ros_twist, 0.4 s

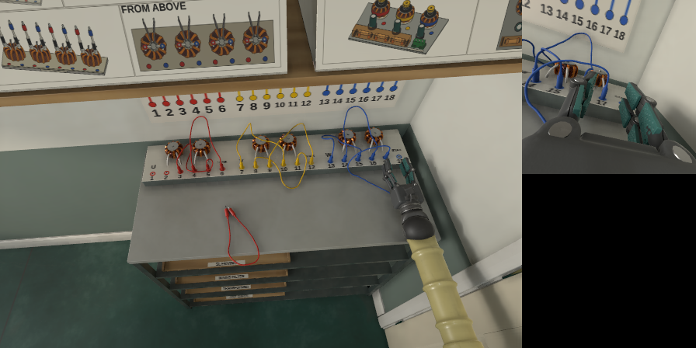R 975 -537 78, 96 27 3, 27 -96 0, 50. Base. Camera 302 -233 965, 53 13 -84, 20 -98 -3

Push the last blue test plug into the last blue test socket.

twist: {linear: {x: -0.129, y: -0.036, z: 0.040}, angular: {x: -0.06, y: 0.22, z: 0.00}}
gripper: {position: 0.050}
cmd_vel: {linear: {x: 0.000, y: 0.000}, angular: {z: 0.002}}
